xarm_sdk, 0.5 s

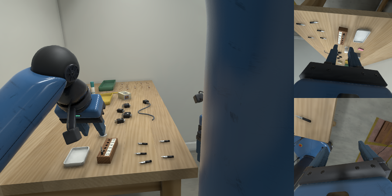R 479 -331 42, 11 -3 -99, 51 -85 8, 94. L 479 2 125, 57 -3 -82, 6 100 0, 34. Camera 29 -151 343, 96 1 -29, 0 -100 -5
right.set_servo_cartesian([479.0, -331.4, 41.6, 175.5, -4.6, 31.3])
right.set_gripper_position(850)
left.set_servo_cartesian([478.9, 1.7, 125.3, 180.0, 34.7, 176.8])
left.set_gripper_position(311)

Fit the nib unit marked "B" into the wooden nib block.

finish()
